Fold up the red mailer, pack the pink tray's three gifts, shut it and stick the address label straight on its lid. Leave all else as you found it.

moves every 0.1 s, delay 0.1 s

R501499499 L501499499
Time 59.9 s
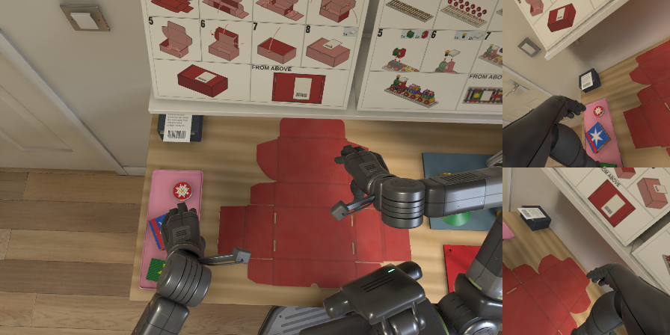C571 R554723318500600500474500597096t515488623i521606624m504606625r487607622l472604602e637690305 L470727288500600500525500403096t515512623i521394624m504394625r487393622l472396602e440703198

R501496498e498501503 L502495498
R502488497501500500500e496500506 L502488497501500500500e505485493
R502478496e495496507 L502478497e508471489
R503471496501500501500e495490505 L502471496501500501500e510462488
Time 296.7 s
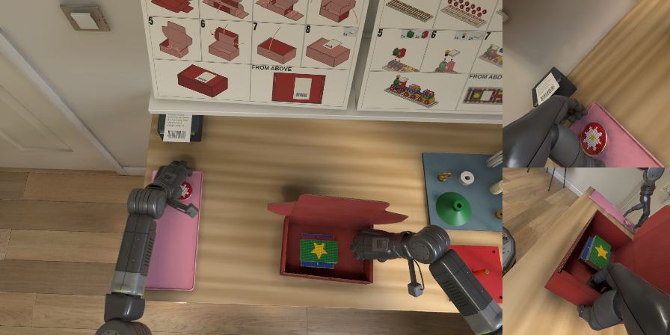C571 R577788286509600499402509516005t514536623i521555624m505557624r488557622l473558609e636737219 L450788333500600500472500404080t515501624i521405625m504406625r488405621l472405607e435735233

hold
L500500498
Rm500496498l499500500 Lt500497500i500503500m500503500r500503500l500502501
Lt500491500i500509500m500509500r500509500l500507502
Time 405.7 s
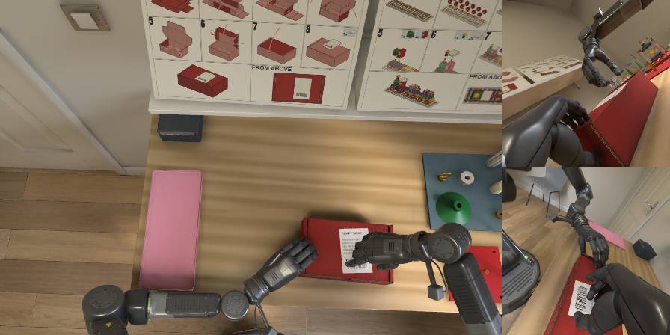C571 R573766277495599485402498518043t515524624i521600626m504564625r488565621l472562609e625735213 L534780284557565550444575466050t515486624i521421626m504421625r487420622l473418610e414760250

Rt500504500m500495500r500495500l500495500
Rt500504500m500495500r500495500l500494500
Rt500504500m500495500r500495500
Rt500504500m500495500r500495500l501497500 Li501504499m500504500
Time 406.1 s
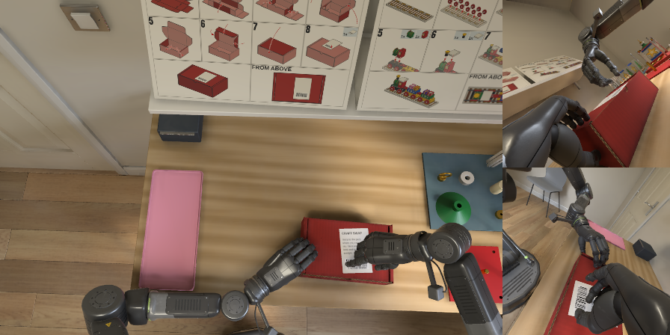C571 R573765277495599485402498518035t515528624i521600626m504558625r488559622l472555609e625735213 L534780284557565550444576466050t515486624i521421626m504421625r487420622l473418610e414761250

Rt500504500m500495500r500495500
Rt500504500m500495500r500495500
Rt500504500r500496500 Li500503500
Rt500504500
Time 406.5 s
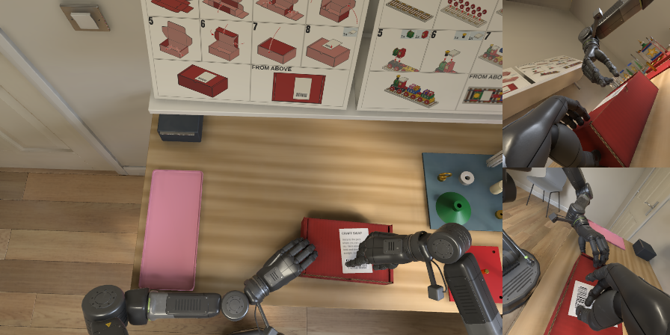C571 R573765277495599485402498518027t515534624i521600626m504551625r488552622l473553609e625735213 L534779284557565550444576466050t515486624i522421625m504421625r487420622l473418610e414761250

Rt500504500
Rt500504500 Li499503500
Rt500504500 Lm499503500
Rt500504500
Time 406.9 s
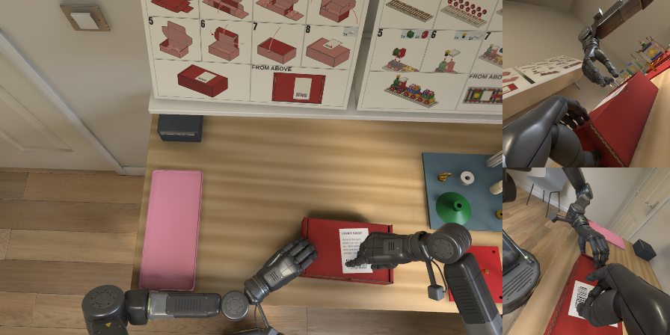C571 R573765277495599485402498518022t516538625i521600626m504551625r488551622l473553609e625735213 L534780284557565550444576466050t515486624i521421625m504421625r487420622l473418610e414761249

Rt499504500
Rt500502499i500502500m500499500r499516501l499512501
Rt501510496i500497501m500497499r500520500l500520500
Rt500502500i500500499m500499500r500498500l499503500
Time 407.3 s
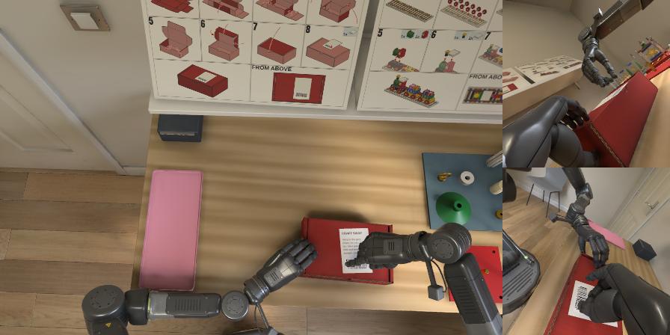C571 R573765277495599485402498518019t515542624i521601626m504550625r487559622l472559610e625735213 L534780284557565550444576466050t515486624i521421625m503421625r487420622l473418610e414761249

Ri500497500m500501500r500493499l501492499 Lm501504499
Ri500500499m500501500r500493499l501492499
Rr500495499l501493499
Ri501505498r500495500l500495500
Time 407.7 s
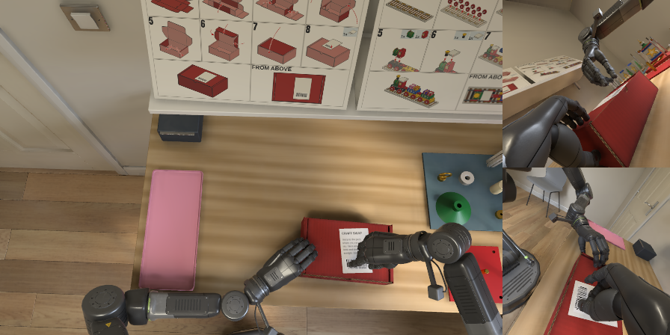C571 R573766277495599485402498518014t516544624i520594627m504551625r487557621l472558609e625735213 L534780284557565550444576466050t515486624i521421625m504420625r487420622l473418610e414761249

Rl500496500 Li501503500
Rr500497500
Rt500503498i500506498m500498499r500512501l499510501
Rt501513494i499500500m500495498r500520500l500521500
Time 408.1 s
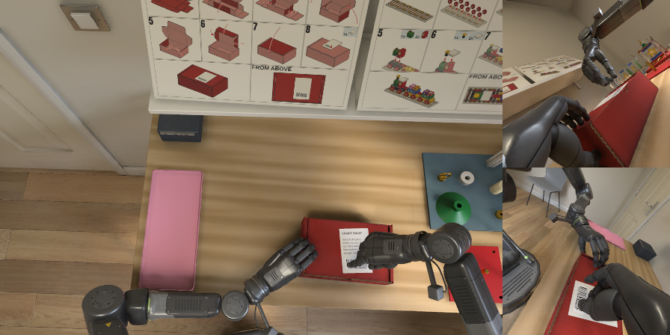C571 R573765277495599485402498518014t516544624i521595627m504551625r487554622l472555609e625735213 L534780284557565550444576466050t515486624i522421625m504420625r487420622l473418610e414761250

R500500499t502522489i500494501m501493496
Rt502522488i500492501m501493496 Li500504500
Rt501514492i500494501
Rt500503498i500501500m500498499 Li499504500
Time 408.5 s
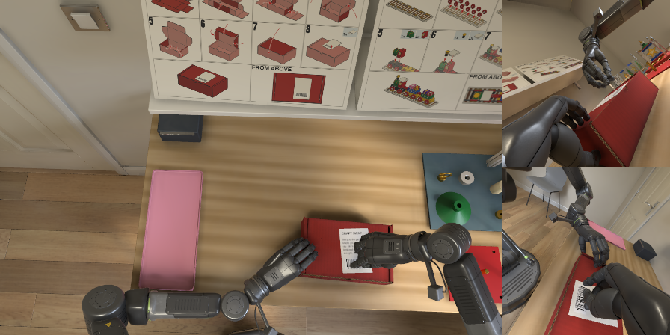C571 R573766277495599485402498518000t518564614i521586629m505545622r487571622l472574609e625735213 L534780284557565550444576466050t515486624i522421625m504421625r487420622l473418610e414761250

Rt499500501i500502500
Lt502497501
R500500499
hold
R500501500
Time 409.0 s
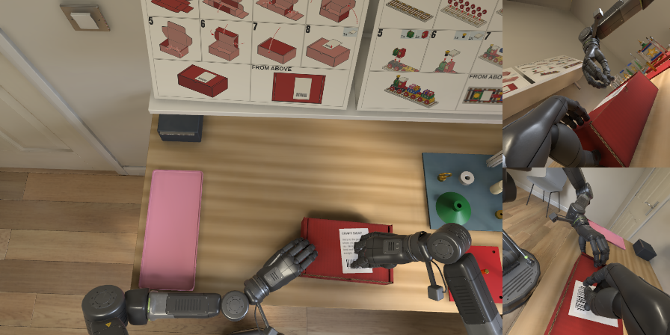C571 R573766277495599485402498518000t518566614i521587629m504544622r487572622l472574609e625735213 L534780284557565550444575466050t515486625i521421626m504421625r487420622l473418610e414760250

Rt500500499 Lt503497500m500504500
hold
R499500499 Lt503497499
Rt499500500
R500501499
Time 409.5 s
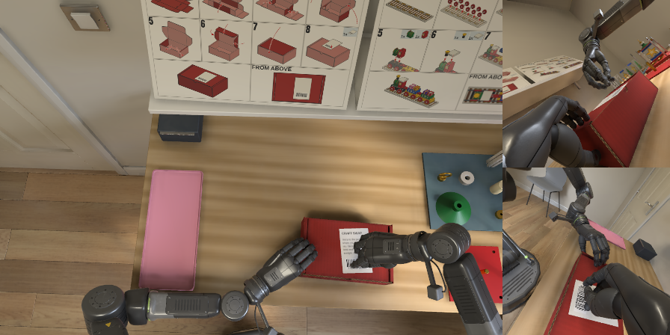C571 R573766277495599485402498518000t518566613i521587629m504544622r487572622l472574609e625735213 L534779284557565550444575466049t515486625i521421626m504421625r487420622l473418610e414760250

R500501499
R500501499 Li500503499
R500501499
R500501499
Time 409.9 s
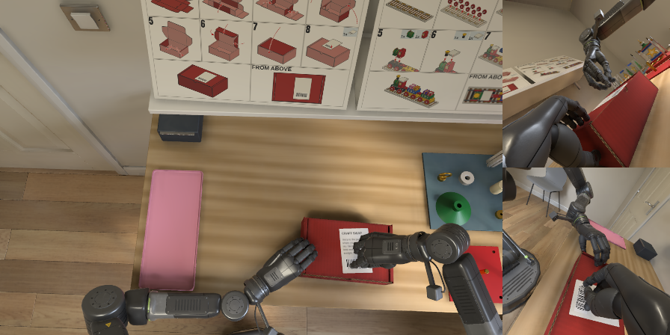C571 R573767277495599485402498518000t518566613i521587629m505544622r487572622l472574609e625736213 L534779284557565550444576466049t515486624i521421625m504421625r487420622l473418610e414761249

R500501499
R500501499 Lm500503499
R500502499 Li501503500
R500502499
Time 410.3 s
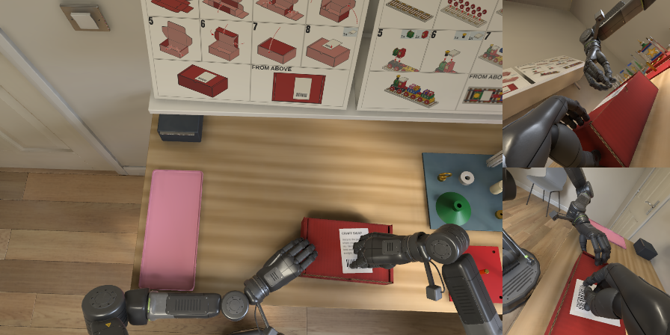C571 R573768277495599485402498518000t518566613i521587629m505544622r487572622l472574609e625736213 L534780284557565550444576466049t515486624i521421625m504421625r487420622l473418610e414761249

R500502499 Lm500503500
R500502499
R499502500 Li500503501
R499502500
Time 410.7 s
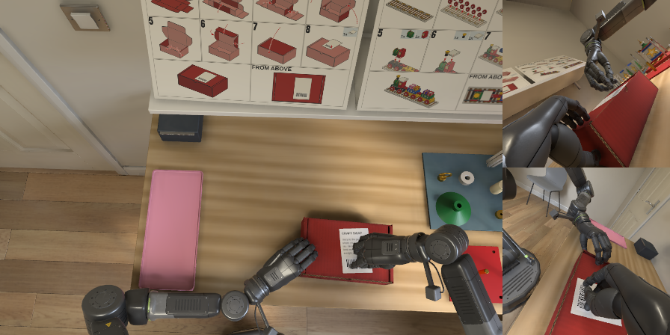C571 R573769277495599484402498518000t518566613i521587629m505544622r487572622l472574609e625737213 L534780284557565550444576466050t515486624i522421625m504421625r487420622l473418610e414761250

R499504500
R500509499
R498511499 Li499503500
R491507499
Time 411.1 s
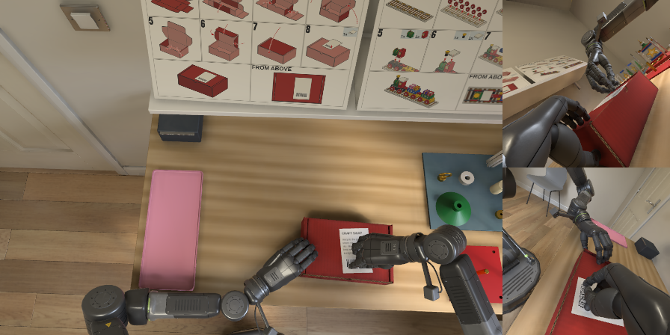C571 R573772277495599484402498518000t518566613i521587629m505544622r487572622l472574609e625738213 L534780284557565550444576466050t515486624i521421626m504420625r487420622l473418610e414761249

R485502499 Li499503499
R481501498
R481501498 Li500503499
R480501498 Lt502498500
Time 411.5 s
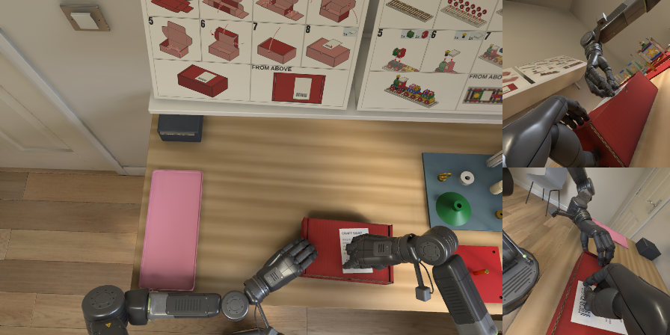C571 R568773277495599485402498518000t518566613i521587629m505544622r488569621l472574609e623739214 L534780284557565550444576466050t515486624i521421625m504420625r487420622l473418610e414761249

R483501498
R489501499
hold
hold
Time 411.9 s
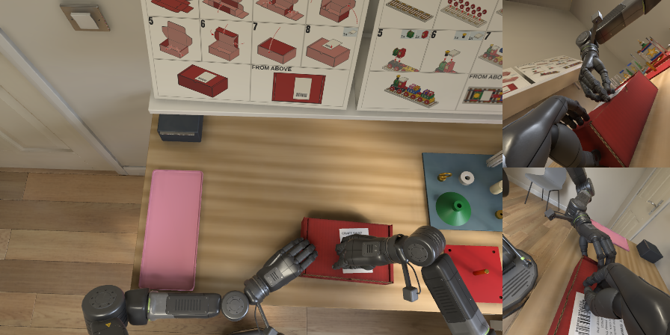C571 R562773277495599485402498518000t518566613i521587629m505544622r488568620l472574609e622740215 L534780284557565550444576466050t515486624i521421625m504420625r487420622l473418610e414761250

hold
hold
Li501504500
Lm500504500
hold
hold
Li500503500
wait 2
R501496499500499500500t499487504i500504499m500511501 Li499503500
R502492499t499491502i500501500m500510501
R502492499t499494501i500500499m500508501
